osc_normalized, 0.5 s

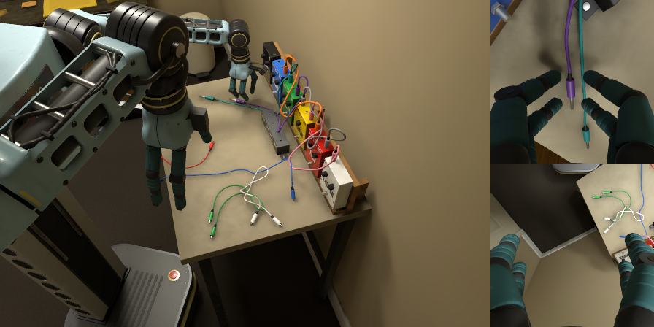R 411 -31 445, 0 0 -100, 0 100 0, 112, tips 19 -66 131, 19 66 131, -19 66 131, -19 -66 131. L 346 592 60, 4 -1 -100, -27 -96 0, 23, tips 19 20 131, 19 -20 131, -19 -20 131, -19 19 131. Base. Camera 604 -349 888, -17 60 -78, 97 23 -4

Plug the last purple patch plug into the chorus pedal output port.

[0.000, 0.000, 0.000, 0.000, 0.000, 0.000, -1.00, 0.000, 0.000, 0.000, 0.000, 0.000, 0.000, 0.000, 0.000, 0.000, 0.000, 0.000, 0.000, 0.006, 0.005, -0.001, -0.005, 0.002, 0.020, 0.58, 0.000, 0.000, 0.000, 0.000, 0.000, 0.000, 0.000, 0.000, 0.000, 0.000, 0.000, 0.000, 0.000, 0.000, 0.000]
